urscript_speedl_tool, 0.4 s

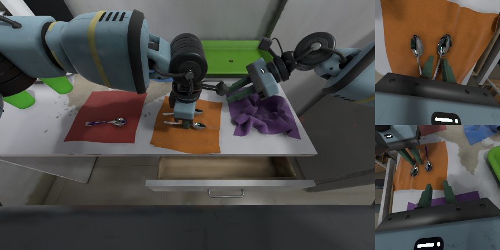R 137 312 316, -77 64 -2, -1 1 100, 28. L -2 356 241, -1 100 0, -16 0 -99, 22. Base. Head 0 57. Camera 495, 0 84 54, 100 0 0

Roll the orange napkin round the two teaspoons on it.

speedl(in_tool([0.000, 0.000, 0.000, 0.00, 0.00, 0.00]), a=5) # right
rq_move(191) # right
speedl(in_tool([0.001, 0.000, 0.001, 0.00, 0.02, 0.00]), a=5) # left
rq_move(255) # left
set_base([0.000, 0.000, 0.000])
set_head([0.00, 0.00])
